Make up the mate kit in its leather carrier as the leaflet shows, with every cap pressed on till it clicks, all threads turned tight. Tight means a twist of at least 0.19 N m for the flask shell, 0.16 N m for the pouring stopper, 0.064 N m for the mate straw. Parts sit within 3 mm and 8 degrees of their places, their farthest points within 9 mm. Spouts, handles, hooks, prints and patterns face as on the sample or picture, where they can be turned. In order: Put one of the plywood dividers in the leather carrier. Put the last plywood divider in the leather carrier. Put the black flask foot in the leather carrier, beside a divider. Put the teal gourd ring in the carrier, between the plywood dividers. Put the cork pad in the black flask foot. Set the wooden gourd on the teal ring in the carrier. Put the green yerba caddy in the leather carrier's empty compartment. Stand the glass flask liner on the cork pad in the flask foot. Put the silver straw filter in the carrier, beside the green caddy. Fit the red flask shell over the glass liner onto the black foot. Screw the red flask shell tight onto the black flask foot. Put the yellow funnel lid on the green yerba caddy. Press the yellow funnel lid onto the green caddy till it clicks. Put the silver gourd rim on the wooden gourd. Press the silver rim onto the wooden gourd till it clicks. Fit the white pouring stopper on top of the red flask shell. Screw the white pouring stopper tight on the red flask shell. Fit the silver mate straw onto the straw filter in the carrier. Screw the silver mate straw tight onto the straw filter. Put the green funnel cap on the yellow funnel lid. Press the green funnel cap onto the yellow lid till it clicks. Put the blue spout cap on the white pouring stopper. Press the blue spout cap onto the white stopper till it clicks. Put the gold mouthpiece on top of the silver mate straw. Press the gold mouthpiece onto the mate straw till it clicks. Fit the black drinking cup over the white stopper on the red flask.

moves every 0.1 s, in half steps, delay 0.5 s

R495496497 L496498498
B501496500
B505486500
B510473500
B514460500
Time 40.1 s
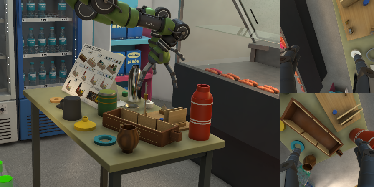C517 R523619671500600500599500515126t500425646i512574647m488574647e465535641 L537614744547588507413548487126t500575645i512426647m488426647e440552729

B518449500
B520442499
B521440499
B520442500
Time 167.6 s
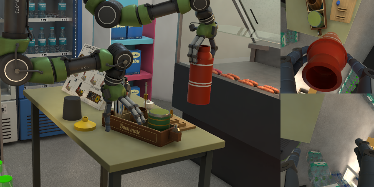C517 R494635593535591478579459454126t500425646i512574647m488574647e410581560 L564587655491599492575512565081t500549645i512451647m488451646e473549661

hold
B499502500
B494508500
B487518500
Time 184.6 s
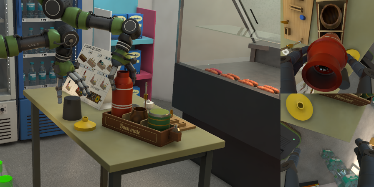C517 R440630649535591478579459454126t500425646i512574647m488574647e356576616 L486626687510599507424512436081t500549645i512452647m488451646e412550714

L500500504501636498500
L501500503504636497500
L501500503502636496500
L501500503502636496500
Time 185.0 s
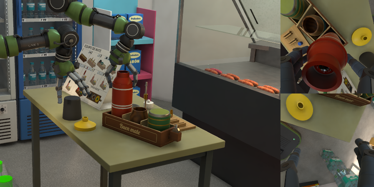C517 R440630649535591478579459454126t500425646i512574647m488574647e356576616 L486626687512599498401512509081t500549645i512451647m488451646e417543709

L502500501500636496500
L502500501500636496500
L502500501499636497500
L502500501499636497500
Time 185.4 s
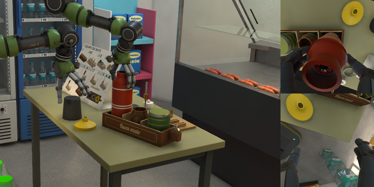C517 R440630649535591478579459454126t500425646i512574647m488574647e356576616 L486626688507599489437512577081t500549645i512451647m488451646e415545707

L501500498499636497500
L501500498499636497500
L499500497499634497500
L499500497496630498500
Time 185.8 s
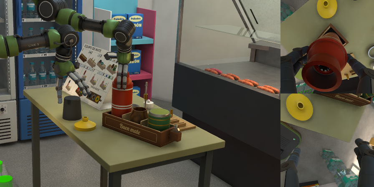C517 R440630649535591478579459454126t500425646i512574647m488574647e356576616 L486626688497599487511513599081t500549645i512452647m488451647e406553707

L499500497496610498500
L500500500498584499500
L498498499498550499500
hold
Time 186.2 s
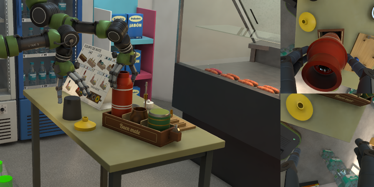C517 R440631649535591478579459454126t500425646i512574647m488574647e356576616 L487626688489599493579513561081t500549645i512452647m488451647e398560711

hold
hold
hold
Lt500484500i500512500m500513500
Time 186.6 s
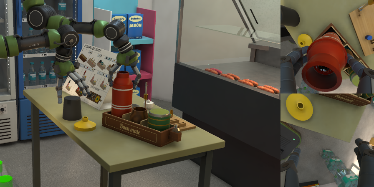C517 R440630649535591478579459454126t500425646i512574647m488574647e356576616 L487626688487599501599513498081t500549645i512452647m488451646e394563714

Lt500499500i500500501m500500501
Lt500501500i500499500m500499500
Lt500502500i500498500m500498500
Lt500503500i500497500m500497500
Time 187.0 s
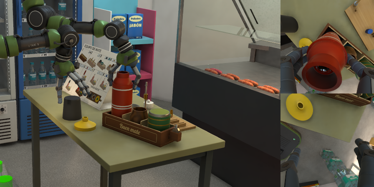C517 R440630649535591478579459454126t500425646i512574647m488574647e356576616 L487626688488599501598512488083t500550645i512451647m488450647e394563715

Lt500508500i500492500m500492500
Lt500508500m500494500
Lt500505500i500496499
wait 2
L499500502500488500500
L499500502500464500500
L496498503500432500500
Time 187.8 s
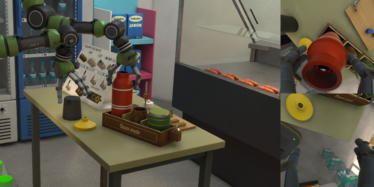C517 R440630649535591478579459454126t500425646i512574647m488574647e356576616 L487626687487599501598513488100t500560645i512442647m488443647e394563715

L496498503500402500500
L496498503500380500500
L497498501501370498500
L499498502503366499500
L497498501502364501500
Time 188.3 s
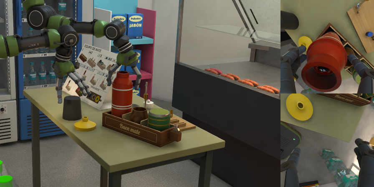C517 R440630649535591478579459454126t500425646i512574647m488574647e356576616 L487627688487599500599513500100t500560645i512442646m488443647e394563714

L499496502502364501500
L497496501500364500500
L497496501502366501500
L495498502502366501500
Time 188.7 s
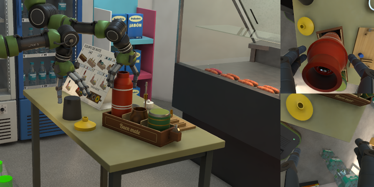C517 R440630649535591478579459454126t500425646i512574647m488574647e356576616 L487627688490599491577513563100t500560645i512442646m488443647e397561712

L496498503502366501500
L495498502500366500500
L496496500500366500500
L496496500500366500500
